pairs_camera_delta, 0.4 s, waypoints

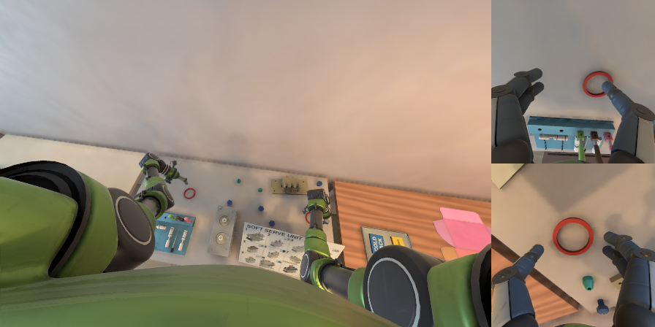R 400 312 959, 0 51 86, -78 -54 32, 90, tips 0 -55 146, 12 53 147, -12 53 147. L -425 115 1031, 0 51 86, 99 14 -8, 90, tips 0 54 145, 12 -53 147, -12 -53 147. Base. Camera 1021, 0 -51 -86

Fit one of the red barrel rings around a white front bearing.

R: position x=+2 y=+14 z=+24 thumb thumb_x=+0 thumb_y=+0 thumb_z=+0 index index_x=+0 index_y=+0 index_z=+1 middle middle_x=+0 middle_y=+0 middle_z=+1 | L: position x=+2 y=+0 z=-1 grip=-1 thumb thumb_x=+0 thumb_y=+0 thumb_z=+0 index index_x=+0 index_y=+1 index_z=+0 middle middle_x=+0 middle_y=+0 middle_z=+0 | base forward=+0 left=+0 turn_left=+0.0
